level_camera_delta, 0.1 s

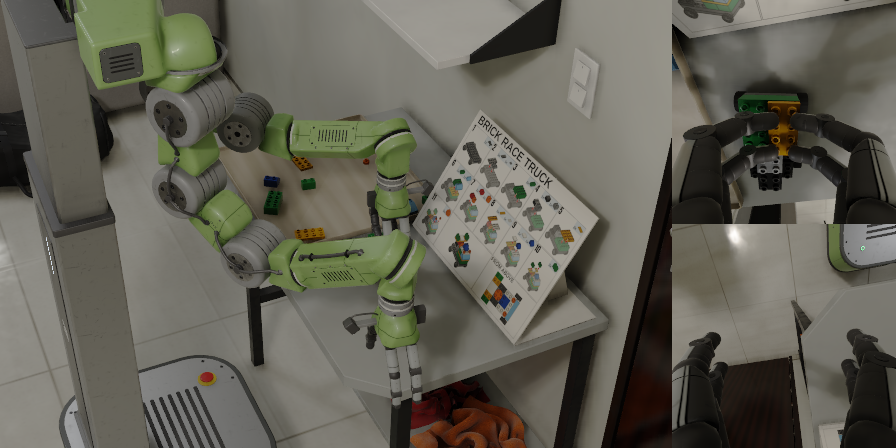R 100 1338 1327, 0 100 0, -28 0 96, 126, tips 18 -74 147, 18 74 147, -18 74 147, -18 -74 147. L 111 1377 1737, 0 100 0, 26 0 -97, 9, tips 18 13 130, 18 -12 130, -18 -13 130, -18 12 130. Base. Camera 1439, 0 61 79, 100 0 0

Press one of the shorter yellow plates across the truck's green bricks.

R500500500500500500500 L497514501500500501501t500501501i500500501m500500500r500500500 B500500500
